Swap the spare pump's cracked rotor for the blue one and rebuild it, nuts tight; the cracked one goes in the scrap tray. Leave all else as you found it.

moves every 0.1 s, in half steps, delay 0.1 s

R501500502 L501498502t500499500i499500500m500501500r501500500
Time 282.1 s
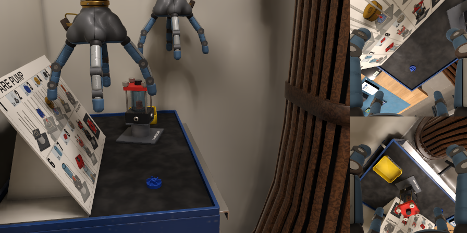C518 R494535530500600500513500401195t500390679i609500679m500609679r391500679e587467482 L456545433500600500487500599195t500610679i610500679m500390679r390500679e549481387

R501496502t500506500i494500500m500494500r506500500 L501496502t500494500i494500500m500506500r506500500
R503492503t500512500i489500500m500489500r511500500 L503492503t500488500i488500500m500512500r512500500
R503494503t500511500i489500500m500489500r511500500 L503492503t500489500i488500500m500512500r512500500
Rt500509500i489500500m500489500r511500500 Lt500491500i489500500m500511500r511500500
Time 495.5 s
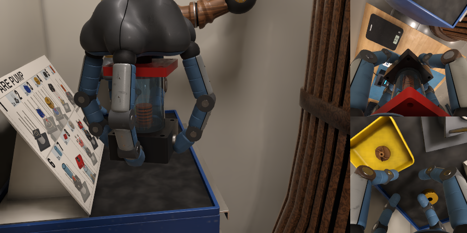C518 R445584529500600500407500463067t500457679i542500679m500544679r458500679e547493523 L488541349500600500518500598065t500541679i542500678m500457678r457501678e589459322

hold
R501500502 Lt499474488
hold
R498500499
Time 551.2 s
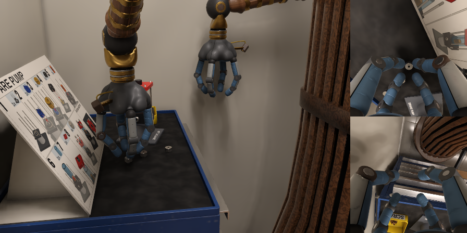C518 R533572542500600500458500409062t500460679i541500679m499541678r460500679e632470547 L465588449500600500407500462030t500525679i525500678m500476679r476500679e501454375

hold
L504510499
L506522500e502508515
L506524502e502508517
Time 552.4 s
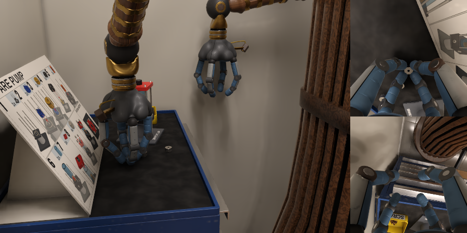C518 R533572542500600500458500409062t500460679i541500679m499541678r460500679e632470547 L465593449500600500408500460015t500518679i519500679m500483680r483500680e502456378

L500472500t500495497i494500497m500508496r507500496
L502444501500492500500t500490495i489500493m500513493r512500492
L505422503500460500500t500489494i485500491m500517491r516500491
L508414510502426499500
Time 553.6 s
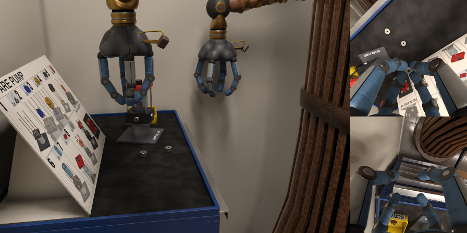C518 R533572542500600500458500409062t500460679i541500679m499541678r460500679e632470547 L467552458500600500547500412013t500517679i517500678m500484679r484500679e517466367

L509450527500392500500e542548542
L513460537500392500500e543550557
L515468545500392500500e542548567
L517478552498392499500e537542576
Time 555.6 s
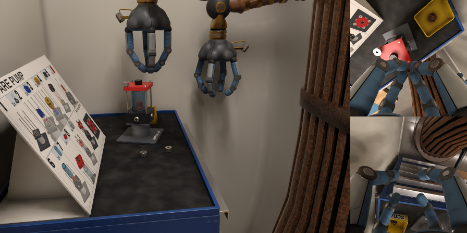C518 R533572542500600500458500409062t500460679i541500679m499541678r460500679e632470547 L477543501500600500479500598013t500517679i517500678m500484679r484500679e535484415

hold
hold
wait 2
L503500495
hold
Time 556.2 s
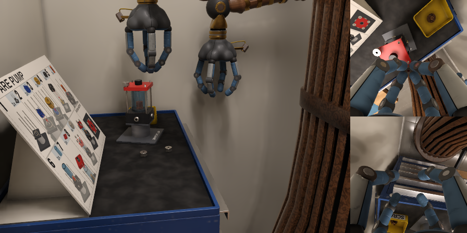C518 R533572542500600500458500409062t500460679i541500679m499541678r460500679e632470547 L477543501500600500479500598013t500517679i517500678m500484679r484500679e535484415

L505498497
hold
L502498499
L501504498
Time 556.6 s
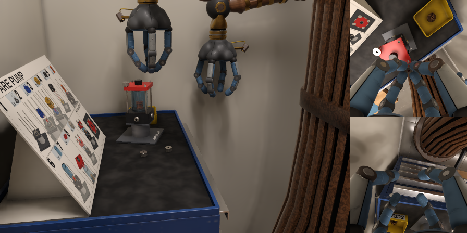C518 R533572542500600500458500409062t500460679i541500679m499541678r460500679e632470547 L478543501500600500479500598013t500517679i517500678m500484679r484500679e536484415

L501520498
L502532499
L502530499500500500500m499515491r514501492
L502522499500516500500e491496495
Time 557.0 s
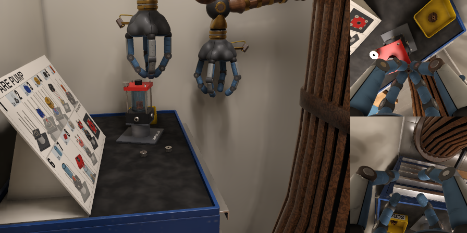C518 R533572542500600500458500409062t500460679i541500679m499541678r460500679e632470547 L477548501500600500479500598013t500517679i517500678m500484679r484500679e536484415

L502512499500556500500e480492489
L501504498500578500500e479492486
L502502499500552500500
hold
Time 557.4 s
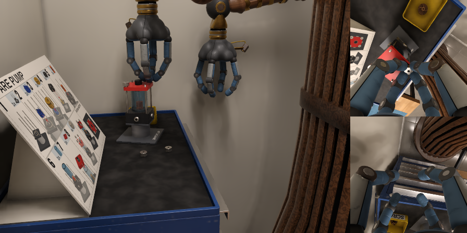C518 R533572542500600500458500409062t500460679i541500679m499541678r460500679e632470547 L477550501500600499520501598013t500517678i517500678m499484679r484501679e532483413

hold
L502502499502544501500
L502502499502590501500e474486483
L502502499500606500500
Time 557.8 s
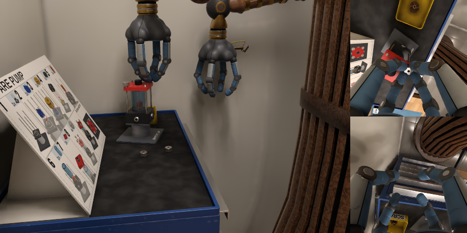C518 R533572542500600500458500409062t500460679i541500679m499541678r460500679e632470547 L477550501500600500542500591013t500516678i517499678m499484679r484501679e532483412

L502502499500608500500i487502493m501516491r514500492e458478480
L502502499500608500500
L502502499501608498500
L502502499501610498500e451468481
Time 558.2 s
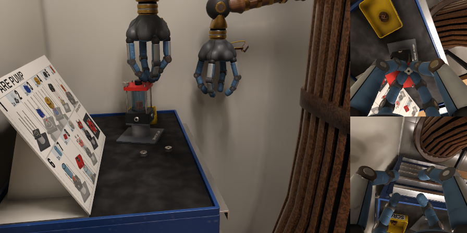C518 R533572542500600500458500409062t500460679i541500679m499541678r460500679e632470547 L477551501499600500595501532013t500516678i517500678m499484679r484501679e523478408

L504502499500612500500
L504502499500612500500e446462484
L504502499501612498500
L502502499501612498500
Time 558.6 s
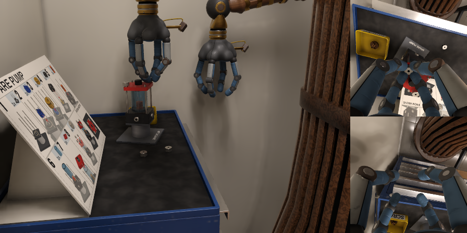C518 R533572542500600500458500409062t500460679i541500679m499541678r460500679e632470547 L477551501499600500581501441013t500516678i517500678m499484679r484501679e510469403

L502502499501610498500e450452495
L504502499500608500500
L504502499500608500500
L505502497501608498500m501515492r514499492e454452502
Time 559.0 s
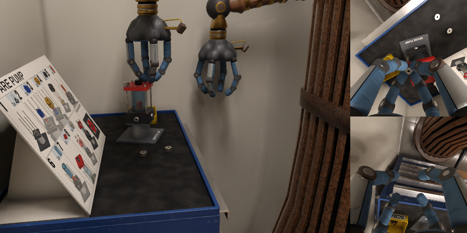C518 R533572542500600500458500409062t500460679i541500679m499541678r460500679e632470547 L477551501499600500522500402013t500517678i517500678m500484678r484501679e502461402

L503502497501608498500
L503502497500608500500
L505502497500608500500
L505502497500606500500e465452515
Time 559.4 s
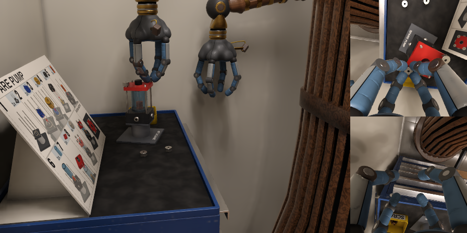C518 R533572542500600500458500409062t500459679i541500679m499541678r460500679e632470547 L477551501499600500444500417013t500516678i517500678m500484679r484500678e493451402

L503502497500604500500
L503502497498602499500
L503502497498602499500
L503502497500604500500e474458518
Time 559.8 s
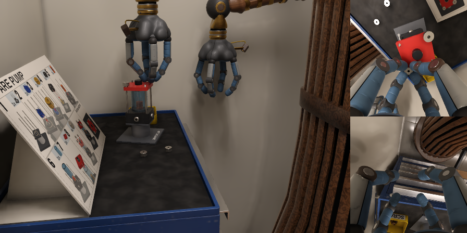C518 R533572542500600500458500409062t500460679i541500679m499541678r460500679e632470547 L477551501499600500402499481013t500517678i517500678m500484679r484500678e486441405

L503502497501604498500t500491495i489501494m500514492r513500493
L503502497501602498500t500496498i495500497m500506497r506500497
L503502497500600500500t500501500i501500500m500499500r499500500e484466521
L503500497500568500500
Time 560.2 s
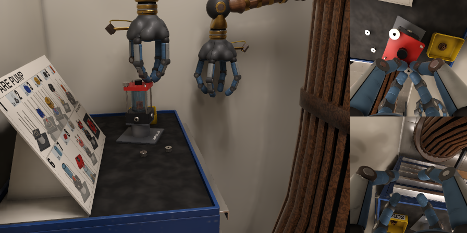C518 R533572542500600500458500409062t500460679i541500679m499541678r460500679e632470547 L477551501500600500416500555013t500517678i517500678m500484679r484500679e482433408

L502494499500492500500t500501500i501500500m500499500r499500500
L502488499500428500500t500502500i502501500m501499500r499500500
L503486497500404500500t500504500i504500500m500497500r497500500e513526483
L505490497500402500500t500505500i505500500m500494499r494500499e514528485
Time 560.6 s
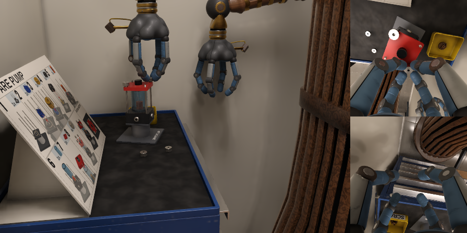C518 R533572542500600500458500409062t500460679i541500679m499541678r460500679e632470547 L477549501500600500409500541018t500519679i519500678m500481679r481500679e481432408

L504494499500402500500r495500500e518534486
L504498501500400500500m500496500r497500500
L502498499499398502500
L502500499499398502500e525540490
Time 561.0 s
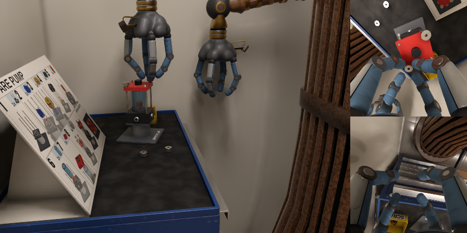C518 R533572542500600500458500409062t500460679i541500679m499541678r460500679e632470547 L477548501500600500410500457028t500524679i523500678m500476679r477500679e487442404

L504500499500398500500
L502500499500398500500i500500501
L503500497500398500500e531542494
L502498499499398502500
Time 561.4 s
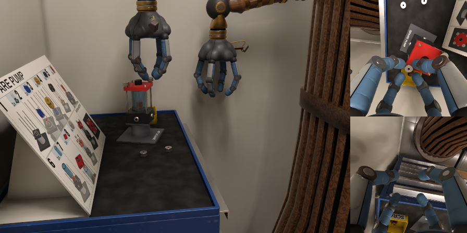C518 R533572542500600500458500409062t500460679i541500679m499541678r460500679e632470547 L477548501500600500457500410028t500524679i524500679m500476679r477500679e492450402

L502498499499396502500
L504500499500394500500e541546501
L502500499500394500500
L502498499499394502500
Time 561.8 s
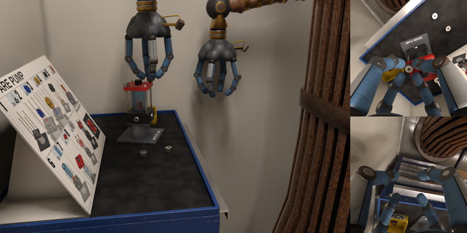C518 R533572542500600500458500409062t500459679i541500679m499541678r460500679e632470547 L477548501501600500535500406028t500524679i524500679m500476679r477500679e500459401

L503498497499394502500e545542508
L503500497499394502500
L502500499499392502500e546538514
L504500499499390502500
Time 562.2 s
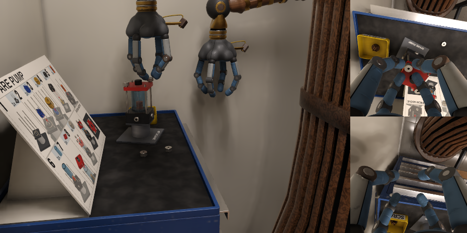C518 R533572542500600500458500409062t500460679i541500679m499541678r460500679e632470547 L477548501501600500596499471028t500524679i524500679m500476679r477500679e513471404

L502498499499388502500e549536519
L504500499499388502500
L502500499499390502500e544528520
L502504499499392502500i499500500
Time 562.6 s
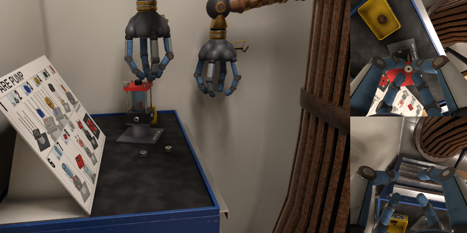C518 R533572542500600500458500409062t500460679i541500679m499541678r460500679e632470547 L477548501501600500590500544028t500524679i524500679m500476679r477500679e521477407

L502506499501394502500t500495500i494500500m500505500r505500500e538520521
L505508497499394502500
L503508497499414502500t500495500i494500499m500505500r505500500
L502504499499458502500t500495500i494500499m500505500r505500500
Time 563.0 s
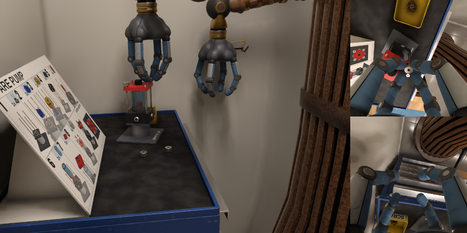C518 R533572542500600500458500409062t500460679i541500679m499541678r460500679e632470547 L477550501501600500531500595020t500520679i519500680m500479679r480500679e530482412

Lt500499500i498500499m500505500r505500500
L502498499502500501500m500505500r501500500
Lt500496498i494500497m500505497r505500497
L502500499500522500500t500491496i488500494m500510494r511500494
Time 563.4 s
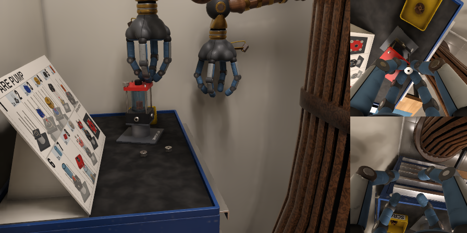C518 R533572542500600500458500409062t500460679i541500679m499541678r460500679e632470547 L477550501500600500520500598017t500519679i519500680m500482680r482500680e533483413

L502500499500564500500i487500493m500510493r512500493e475488487
L502498499500594500500t500491495i487500493m500511493r512500493
L502498499500606500500t500491495i485501492m501513492r513500492e462480479
L502498499500608500500t500490495i484501492m501515492r515500492
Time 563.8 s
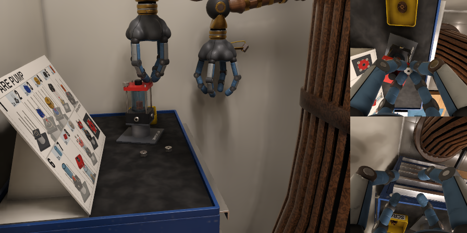C518 R533572542500600500458500409062t500460679i541500679m499541678r460500679e632470547 L477551501500600500566500575015t500517679i517500679m500482679r483500679e528481410

L502498499500606500500t500490495e454474477
L502498499500606500500
L502498499501608498500e449466480
L502498499501610498500
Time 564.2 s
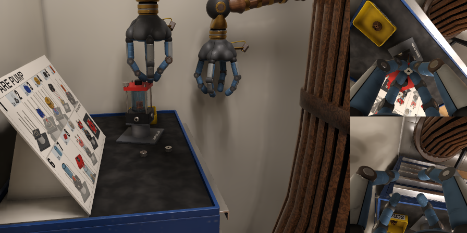C518 R533572542500600500458500409062t500460679i541500679m499541678r460500679e632470547 L477551501499600500600501503014t500516679i517501679m501483679r483499679e519476406

L502498499501610498500e448458486
L502498499501608498500
L502498499500606500500
L502498499500606500500i485499491m499514492r514502492e452454495
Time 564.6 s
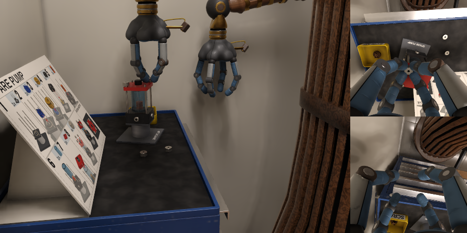C518 R533572542500600500458500409062t500460679i541500679m499541678r460500679e632470547 L477551501500600500569500428014t500516679i517501679m501483678r483499679e508467403

L502498499501608498500
L502498499501608498500
L502498499500606500500e458452503
L504498499500604500500
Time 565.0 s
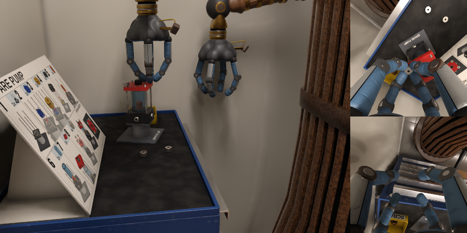C518 R533572542500600500458500409062t500460679i541500679m499541678r460500679e632470547 L477551501500600500495500400014t500517679i517501679m501483678r483500679e499458402

L504498499500602500500
L502498499501602498500e464454509
L503498497501602498500
L503498497500602500500
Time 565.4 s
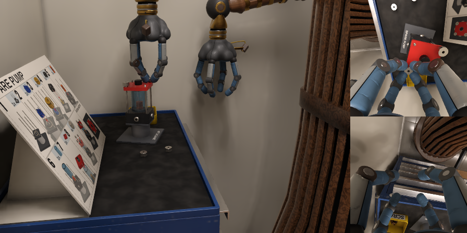C518 R533572542500600500458500409062t500460679i541500679m499541678r460500679e632470547 L477551501500600500426500433014t500517679i517501679m501483678r484500678e490447403

L502498499500602500500e473456516
L502498499500602500500t500490494i485498492m499514492r514502492
L503498497500602500500
L503498497500600500500t500492496i488499494m499511494r511502494e479460517
